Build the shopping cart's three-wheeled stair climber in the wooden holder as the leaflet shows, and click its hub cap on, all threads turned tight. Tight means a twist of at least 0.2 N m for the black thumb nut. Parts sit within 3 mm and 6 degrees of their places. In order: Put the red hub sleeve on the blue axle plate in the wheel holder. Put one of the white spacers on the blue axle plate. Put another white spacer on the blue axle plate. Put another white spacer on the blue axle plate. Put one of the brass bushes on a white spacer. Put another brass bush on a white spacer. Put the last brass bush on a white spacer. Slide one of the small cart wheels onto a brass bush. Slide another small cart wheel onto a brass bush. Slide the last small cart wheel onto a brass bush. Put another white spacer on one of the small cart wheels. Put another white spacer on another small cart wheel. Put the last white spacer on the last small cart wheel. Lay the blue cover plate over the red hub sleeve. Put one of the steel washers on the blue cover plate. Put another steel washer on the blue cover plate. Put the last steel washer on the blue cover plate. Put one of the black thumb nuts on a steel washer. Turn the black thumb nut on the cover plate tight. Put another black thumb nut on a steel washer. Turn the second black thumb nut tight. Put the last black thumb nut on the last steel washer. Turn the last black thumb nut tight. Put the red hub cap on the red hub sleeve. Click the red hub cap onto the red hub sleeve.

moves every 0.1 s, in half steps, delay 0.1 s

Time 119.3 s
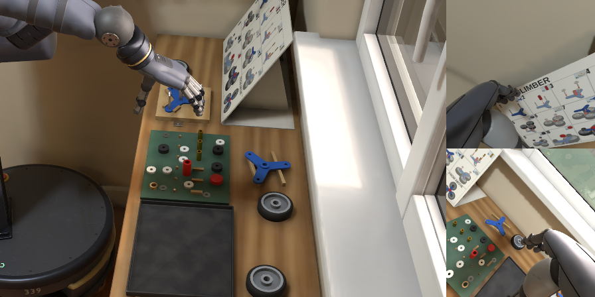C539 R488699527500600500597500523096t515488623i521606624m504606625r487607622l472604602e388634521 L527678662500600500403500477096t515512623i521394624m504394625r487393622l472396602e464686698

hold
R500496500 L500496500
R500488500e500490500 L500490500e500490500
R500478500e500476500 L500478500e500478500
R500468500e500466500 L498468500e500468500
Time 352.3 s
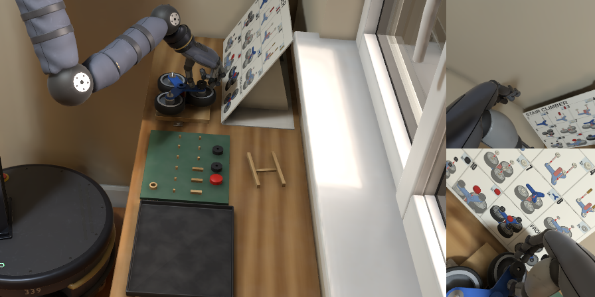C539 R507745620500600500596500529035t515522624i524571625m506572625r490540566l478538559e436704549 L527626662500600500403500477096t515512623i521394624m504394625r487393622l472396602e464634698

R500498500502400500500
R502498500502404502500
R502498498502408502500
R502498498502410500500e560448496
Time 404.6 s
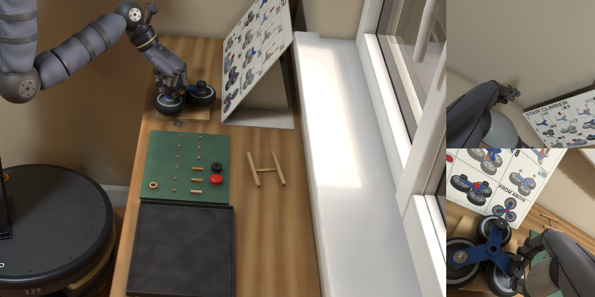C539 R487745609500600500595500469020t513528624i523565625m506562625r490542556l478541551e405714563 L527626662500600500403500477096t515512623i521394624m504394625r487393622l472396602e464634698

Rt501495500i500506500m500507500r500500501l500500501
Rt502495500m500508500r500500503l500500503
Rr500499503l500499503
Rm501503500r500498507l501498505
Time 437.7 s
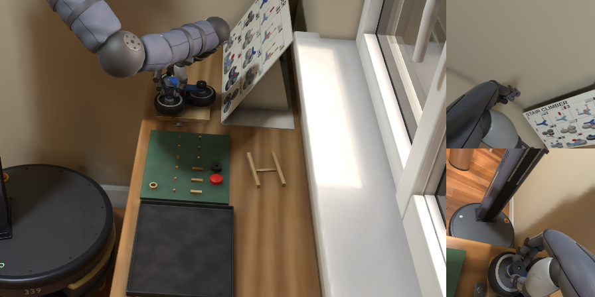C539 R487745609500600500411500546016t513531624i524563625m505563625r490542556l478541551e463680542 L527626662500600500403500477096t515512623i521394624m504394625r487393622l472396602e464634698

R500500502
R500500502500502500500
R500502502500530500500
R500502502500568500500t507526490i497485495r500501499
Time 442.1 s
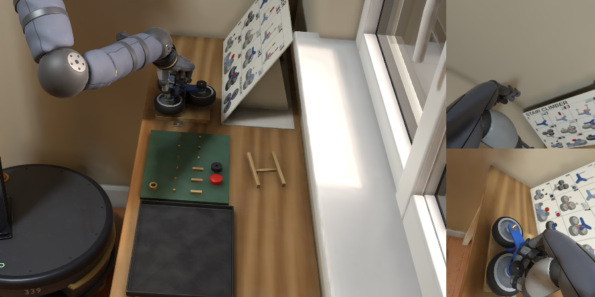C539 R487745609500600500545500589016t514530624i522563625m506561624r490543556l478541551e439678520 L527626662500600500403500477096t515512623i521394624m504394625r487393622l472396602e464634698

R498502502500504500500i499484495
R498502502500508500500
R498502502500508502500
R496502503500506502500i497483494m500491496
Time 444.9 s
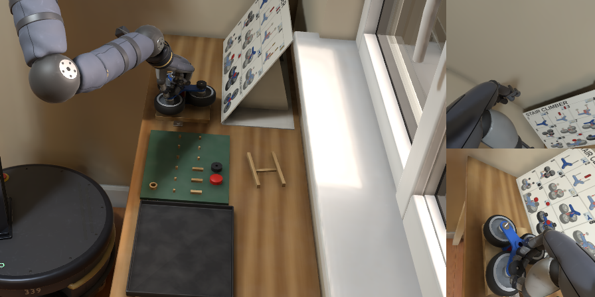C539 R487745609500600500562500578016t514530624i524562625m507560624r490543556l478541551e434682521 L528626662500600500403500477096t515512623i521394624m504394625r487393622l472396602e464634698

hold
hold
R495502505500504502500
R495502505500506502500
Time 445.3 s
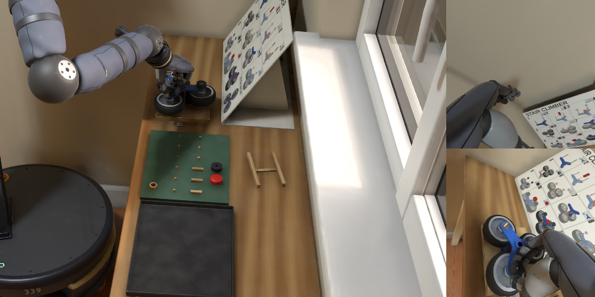C539 R487745609500600500563500578016t514530624i524562625m507561624r490543556l478541551e434682521 L527626662500600500403500477096t515512623i521394624m504394625r487393622l472396602e464634698

R495502505498508500500
R495502505498508500500
R495502505500506500500
R495502505500506502500
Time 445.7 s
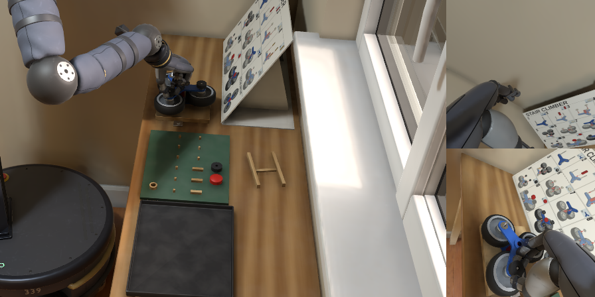C539 R487745609500600499566500575016t513530624i524562625m507561625r490543556l478541551e433683521 L527626662500600500403500477096t515512623i521394624m504394625r487393622l472396602e464634698

hold
R495502505500504500500
hold
hold
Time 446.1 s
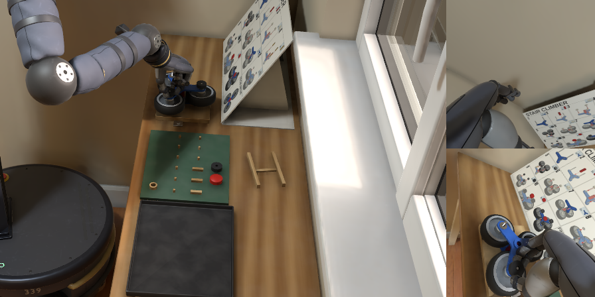C539 R487745609500600500568500573016t513530624i524562625m507561625r490543556l478541551e432684521 L528626662500600500403500477096t515512623i521394624m504394625r487393622l472396602e464634698

Rt513522492i497487495m499493497
Rt505508498i499496498m500497499
Rt500499500i500501500m500501500
Rt501498500i500502500m500502500
Rt502497500i500503500m500503500
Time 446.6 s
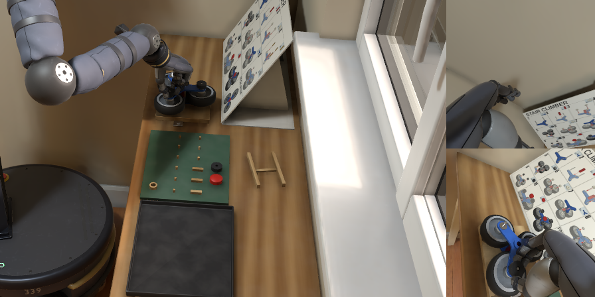C539 R487745609500600500568500573018t511529624i523563625m507562625r490543556l478541551e432684522 L527626662500600500403500477096t515512623i521394624m504394625r487393622l472396602e464634698

Rt502497500i500504500m500504500
Rt503493500i500507500m500509500r500498504l500499504
Rt502495500i500508500m500507500r500499503l500499503
Rr500498507l500498505
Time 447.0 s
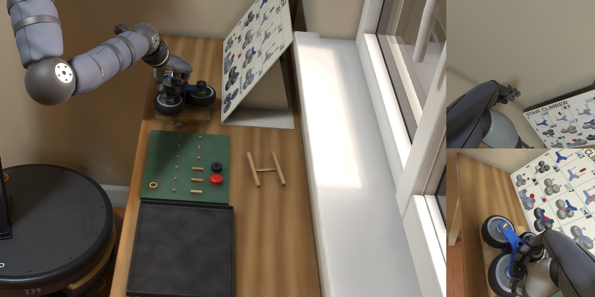C539 R486746609500600500569500573028t513524624i523567625m506567625r490542556l478541552e432685522 L527626662500600500403500477096t515512623i521394624m504394625r487393622l472396602e464634698

Ri501504500r500499504l500499503
R500500500500494500500t501500501l500500503
R500500500500464500500r500500502l500500503
R502498500500432502500i500500501r500500502l501500502
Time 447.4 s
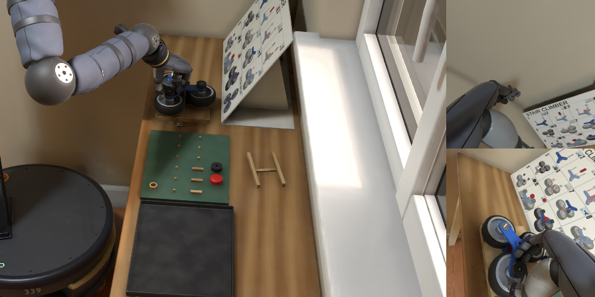C539 R486746609500600500567500574036t514521624i524574625m506572625r490540562l478539557e432684522 L527626662500600500403500477096t515512623i521394624m504394625r487393622l472396602e464634698

R504498497500420500500i500499501r500500502
R503498495500422500500i500498500r500500502l501500501
R502498498500448500500r500500502
R500496500502478500500
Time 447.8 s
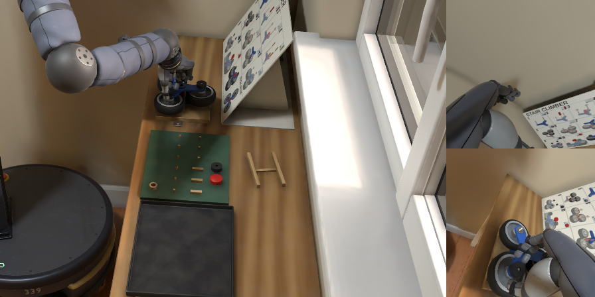C539 R487745609500600499521501598036t515521625i524573626m506572625r490540565l479539559e444675520 L528626662500600500403500477096t515512623i521394624m504394625r487393622l472396602e464634698

hold
hold
hold
hold
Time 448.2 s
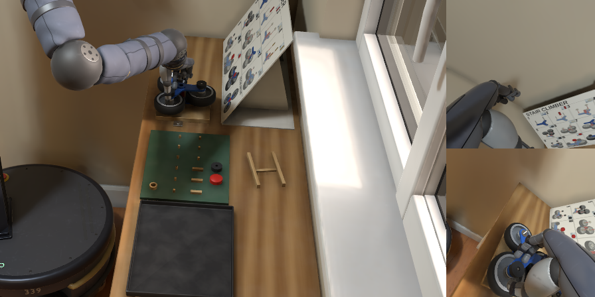C539 R487745609500600500511500599035t515521625i524572625m506572625r490540566l479539559e445674521 L527626662500600500403500477096t515512623i521394624m504394625r487393622l472396602e464634698

R502500500498500502500t500506500i500495500m500496500
hold
R500500500t500505500i500495500m500496501
Rt500505500i500495500m500496500
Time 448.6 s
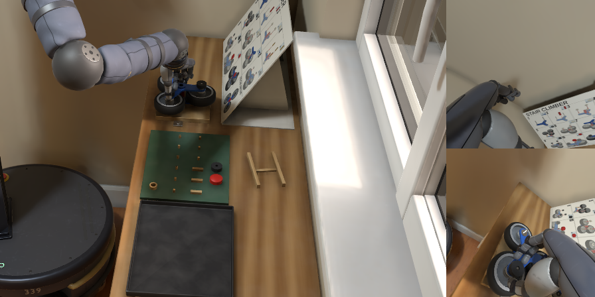C539 R487745609499600499512501599028t515525625i524569625m506569625r490540566l479539559e446674521 L527626662500600500403500477096t515512623i521394624m504394625r487393622l472396602e464634698

Rt500505500i500495500m500495500
R500502500t500500499i500495500m500495500
Rt500499499i499500500m500498500
Rt501513496i499495498m500496498r500500499l500500499
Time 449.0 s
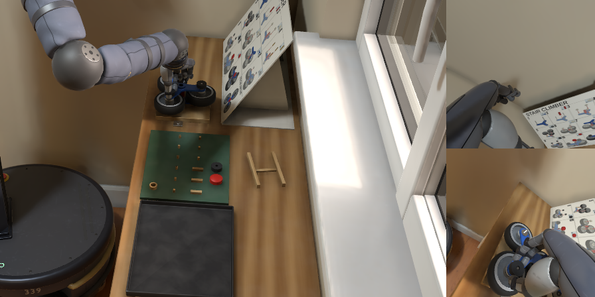C539 R487745609499600499511501599021t515528625i524564626m506565626r490540566l479539559e446674521 L527626662500600500403500477096t515512623i521394624m504394625r487393622l472396602e464634698

Rt502525493i498490497m499492496r500500497l500500497
Rt503532488i498486495m499488494
Ri498486495r500500497l500500497
Rt502528489i498485495m500487495r500500497l500500498
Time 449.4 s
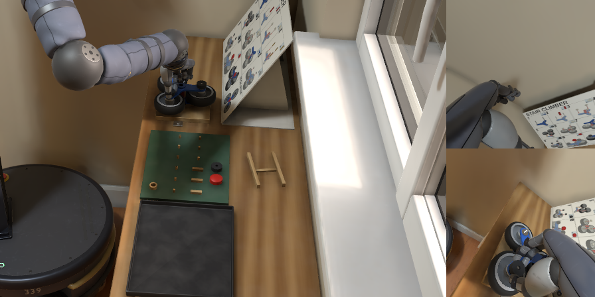C539 R487745608499600499511501599018t516531624i524564625m506564625r490540563l479539557e446675521 L527626662500600500403500477096t515512623i521394624m504394625r487393622l472396602e464634698

R500500502500506500500r500500497l500501498
R498502502500536500500r500500497l501501498e471518494
R498502502500570500500e433550497
R500500500502568500500t504529488i497487495m499487494r500501497l500501498e428556506
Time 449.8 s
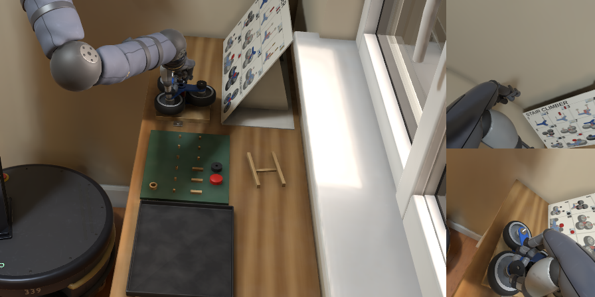C539 R487745609499600499522501598017t514531624i525562625m506563625r490540560l479540554e443676521 L528626662500600500403500477096t515512623i521394624m504394625r487393622l472396602e464634698

R502500500502536500500
Rt511528489l500500498
R504500499498502498500r499501499l500501498
R504500499
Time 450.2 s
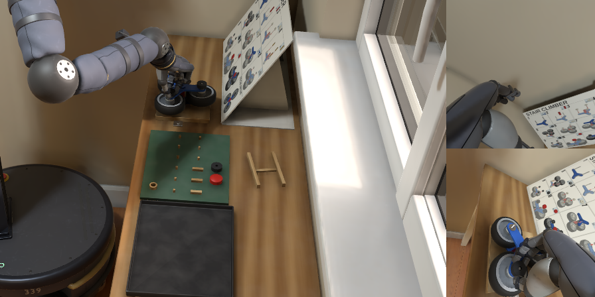C539 R486745609499600500550500587015t509532623i525561624m506564625r491541557l479541552e434683521 L527626662500600500403500477096t515512623i521394624m504394625r487393622l472396602e464634698

Rt513528489r499501499
hold
R504500499500502500500
R504500499500506500500t514528489r500501499
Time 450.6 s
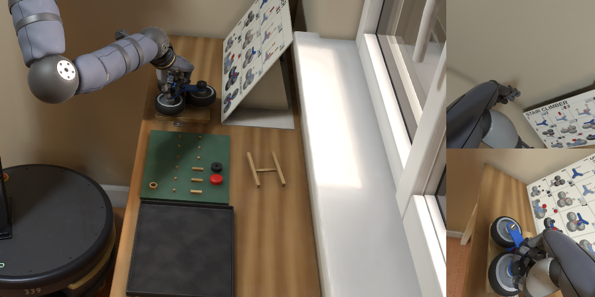C539 R486745609499600500550501586015t510532623i525561625m506564625r490542556l478542551e434683521 L527626662500600500403500477096t515512623i521394624m504394625r487393622l472396602e464634698

R504500499500508500500
R504500499500506500500
R504502499500506500500t515529488i496487495r500501500
R504502499500506500500
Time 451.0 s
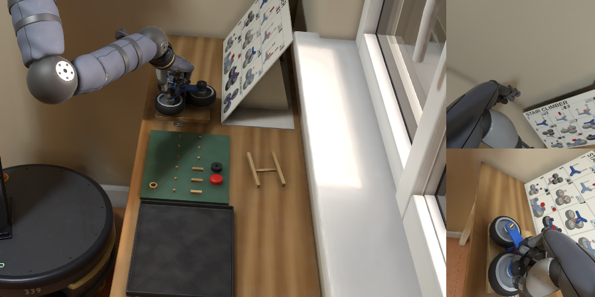C539 R486745609499600500553501585015t510532623i525561625m506564625r490543556l478542551e433683521 L527626662500600500403500477096t515512623i521394624m504394625r487393622l472396602e464634698

R502500500500506500500
Rt516529488
R504502499500504500500
Rt517529488m500486494
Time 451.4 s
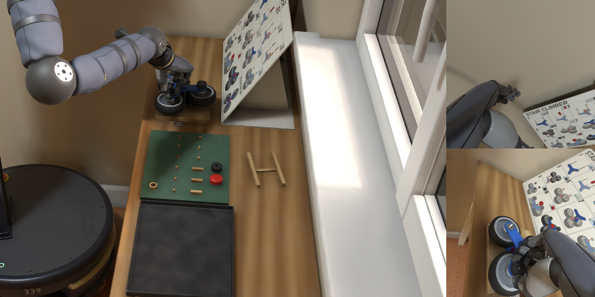C539 R486745609499600500555500583015t510532623i525561625m506564625r490543556l478542551e433684521 L527626662500600500403500477096t515512623i521394624m504394625r487393622l472396602e464634698

hold
hold
R504502499500504500500
R502502500500508500500t517529488i496486495
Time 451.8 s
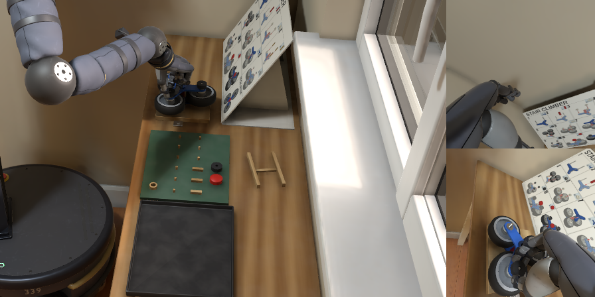C539 R486745609499600500556500583016t512531624i525561625m507564625r490543556l478542551e432684521 L527626662500600500403500477096t515512623i521394624m504394625r487393622l472396602e464634698

R502502500500510500500
R504502501498508500500
R502502502498506500500
R502502500500506500500
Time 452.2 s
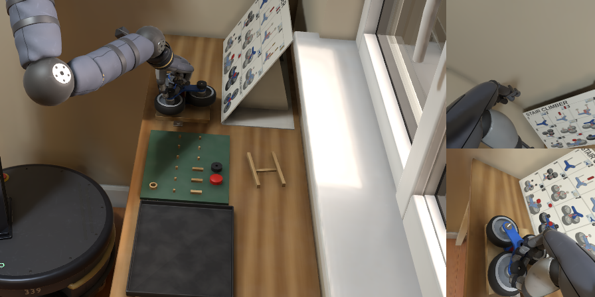C539 R487746609499600500559501581016t515531624i525562625m507563625r490543556l478542551e432685522 L527626662500600500403500477096t515512623i521394624m504394625r487393622l472396602e464634698

hold
R502502500500504500500
hold
hold
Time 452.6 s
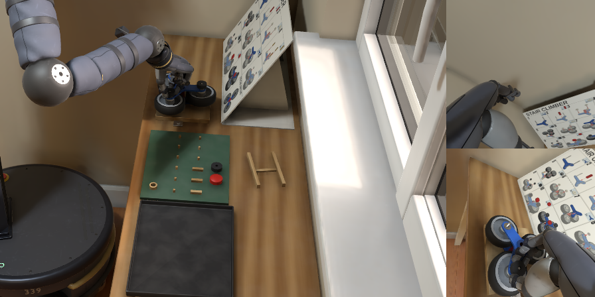C539 R487745609499600500561500579016t515531624i525562625m507563625r490543556l478542551e431685522 L527626662500600500403500477096t515512623i521394624m504394625r487393622l472396602e464634698

R502502500500506500500
R502502500500508500500
R502502500500508500500
R502502502498508500500
R502502502498508500500
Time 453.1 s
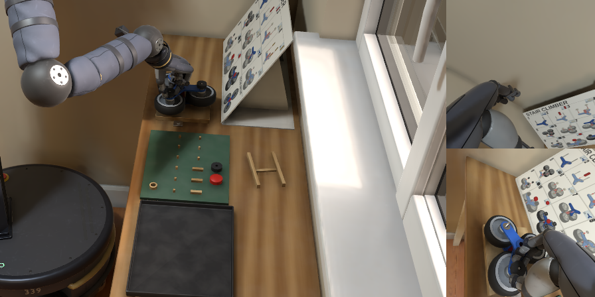C539 R486745609499600501563500577016t515531624i525562625m507563625r490543556l478542551e430686522 L527626662500600500403500477096t515512623i521394624m504394625r487393622l472396602e464634698

R502502500500508500500
hold
hold
R502502500500504500500
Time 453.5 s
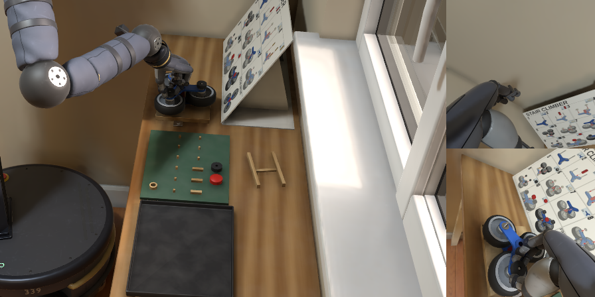C539 R486745609499600500566500575016t515531624i525561625m507563625r490543556l478542551e429687523 L527626662500600500403500477096t515512623i521394624m504394625r487393622l472396602e464634698

hold
hold
R504502499500506500500
R504502499500508500500
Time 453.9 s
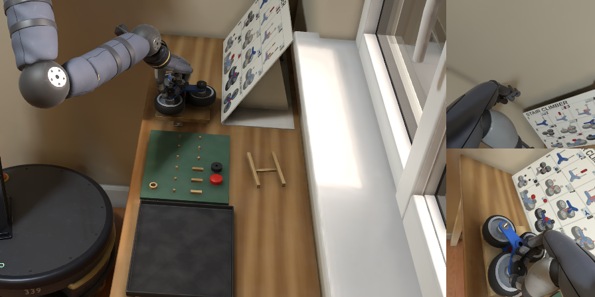C539 R486746609499600500567500574016t515531624i525561625m507563625r490543556l478542551e429687523 L527626662500600500403500477096t515512623i521394624m504394625r487393622l472396602e464634698

R502502500498508500500
R502502500498508500500
R504502499500508500500
hold
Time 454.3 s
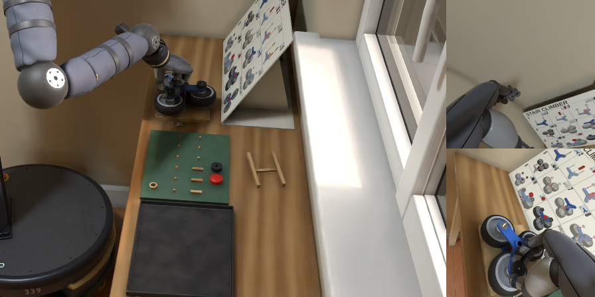C539 R486746609499600500570501571016t515531624i525561625m507563625r490543556l478542551e428688523 L527626662500600500403500477096t515512623i521394624m504394625r487393622l472396602e464634698

R502502500500506500500
hold
hold
R504502499500506500500
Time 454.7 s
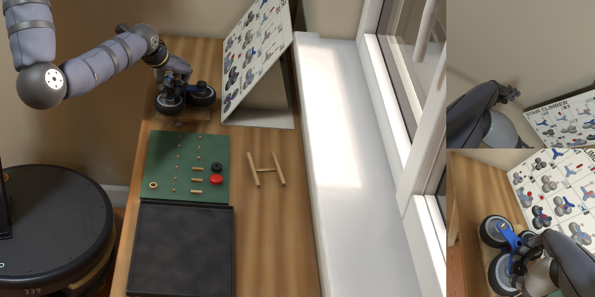C539 R486746609499600500571500570016t515531624i525561625m507563625r490543556l478542551e427689524 L527626662500600500403500477096t515512623i521394624m504394625r487393622l472396602e464634698

R504502499500508500500
R502502500498510500500
R502502500498508500500
R504502499500508500500
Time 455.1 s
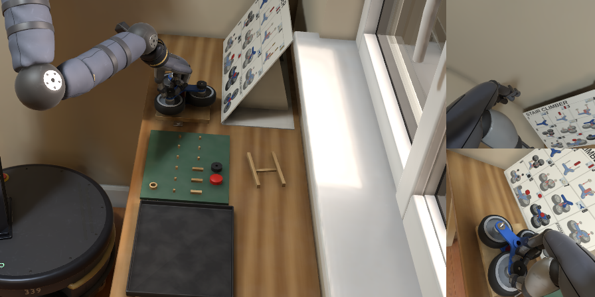C539 R486745609499600500574501567016t515531624i525561625m507563625r490543556l478542551e427690524 L527626662500600500403500477096t515512623i521394624m504394625r487393622l472396602e464634698

hold
R502502500500506500500
R502502500500506500500
hold
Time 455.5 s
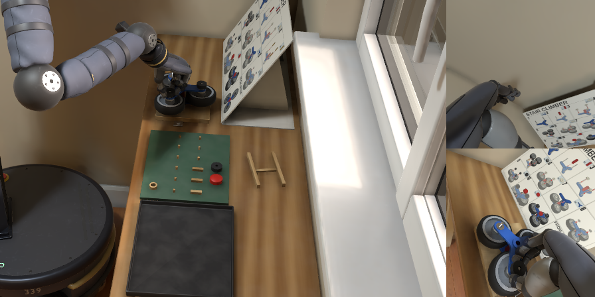C539 R486745609499600501576500565016t516531624i525561625m507563625r490543556l478542551e426690525 L527626662500600500403500477096t515512623i521394624m504394625r487393622l472396602e464634698

hold
R504502499498506500500
R504502499498508500500
R502502500500508500500
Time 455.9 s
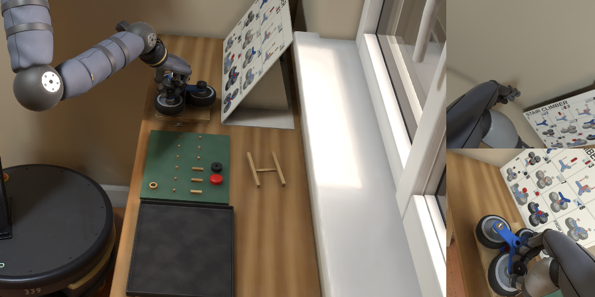C539 R486746609499600500577501564016t515531624i525561625m507563625r490543556l478542551e425691525 L527626662500600500403500477096t515512623i521394624m504394625r487393622l472396602e464634698

R504502499500508500500
R504502499500508500500
R502502500500508498500
hold
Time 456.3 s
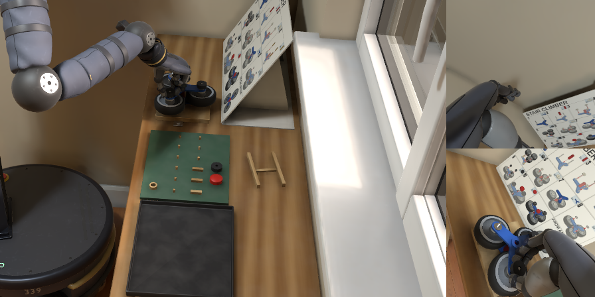C539 R486746609499600501580500561016t516531624i525561625m507563625r490543556l478542551e424692526 L527626662500600500403500477096t515512623i521394624m504394625r487393622l472396602e464634698

R504502499498506500500
hold
hold
R502502500500504500500
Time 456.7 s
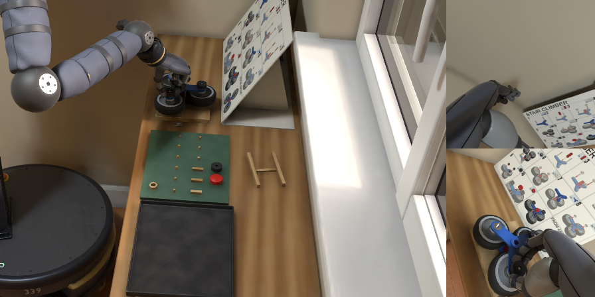C539 R486745609499600500581501559016t516530624i525561625m507563625r490543556l478542551e424693527 L527626662500600500403500477096t515512623i521394624m504394625r487393622l472396602e464634698

R502502500500508500500
R504502499500510500500
R504502499500508500500
R504502499500506500500
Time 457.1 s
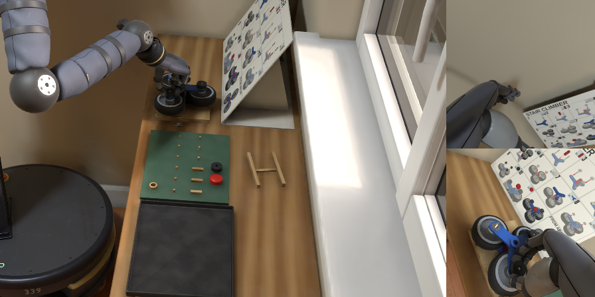C539 R486746609499600500583500556016t516530624i525561625m507563625r490543556l478542551e423694527 L527626662500600500403500477096t515512623i521394624m504394625r487393622l472396602e464634698

R504502499500506500500
R504502499500508500500
hold
hold
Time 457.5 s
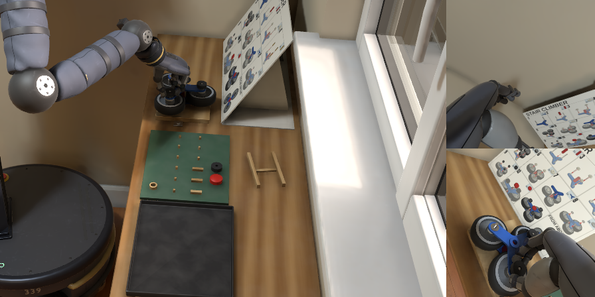C539 R486746609499600501584500554017t515530624i525561625m507563625r490543556l478542551e422694528 L527626662500600500403500477096t515512623i521394624m504394625r487393622l472396602e464634698

R504502499498506500500
R504502499500508500500
R504502499500510500500
hold
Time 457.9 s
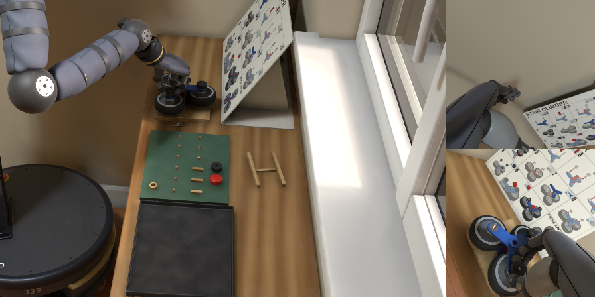C539 R486746609499600501586500551017t515530624i525561625m507563625r490543556l478542551e422695529 L527626662500600500403500477096t515512623i521394624m504394625r487393622l472396602e464634698

R504502499498508500500
R504502499500508500500
hold
R502502500500506500500t515531487
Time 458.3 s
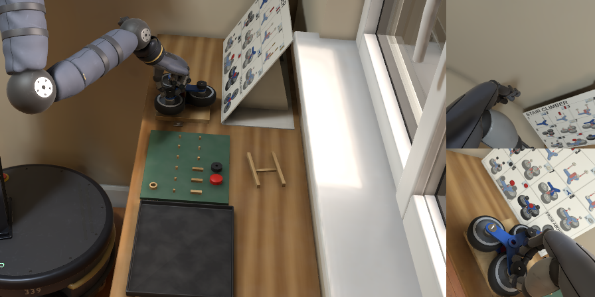C539 R486745609499600501588500548017t515530624i525561625m507563625r490543556l478542551e421696530 L527626662500600500403500477096t515512623i521394624m504394625r487393622l472396602e464634698

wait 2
Rt512524491i497489496m499490495
Rt504508498i499496499m500496499
Rt500499500i500501500m500501500
Rt501498500i500503500m500502500
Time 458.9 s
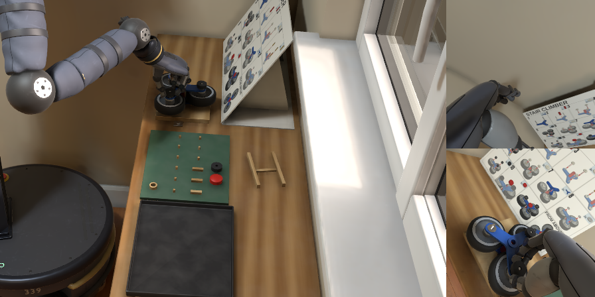C539 R486745609499600501588500547017t514530624i525561625m507564625r490543556l478542551e420697530 L527626662500600500403500477096t515512623i521394624m504394625r487393622l472396602e464634698

Rt502497500i500504500m500503500
R500502500t502497500i500504500m500504500
Rt502491499i500509500m500508500r500498504l500498504
Rt501493500i500510501r500499505
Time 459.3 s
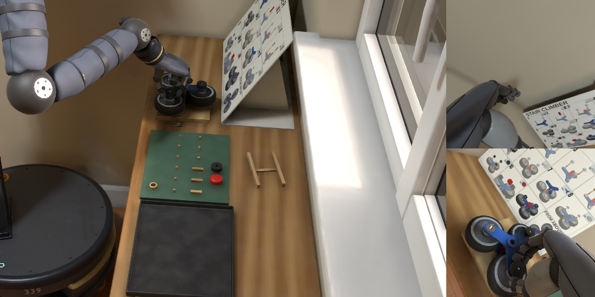C539 R487746609499600501589501546025t514526624i525565625m507567625r490543556l479542551e420697530 L527626662500600500403500477096t515512623i521394624m504394625r487393622l472396602e464634698

Rt500496500i499510501r500499505l500499505
Ri498507500r500499505l500499505
R500498500t500501500i498505500r500500502l500500502
R502476498r500500502l500500502
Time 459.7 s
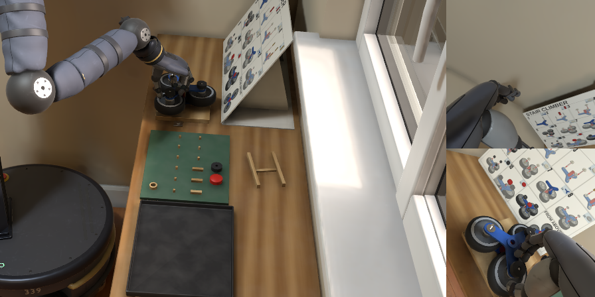C539 R487746609499600501589500546039t515519624i524575625m507574625r490542562l478540556e420697530 L527626662500600500403500477096t515512623i521394624m504394625r487393622l472396602e464634698

R505456493i500499500r500500502
R508462485500496500500i501497500
R513482476500494500500i501496500l500500501
R523498459500492500500r500499501
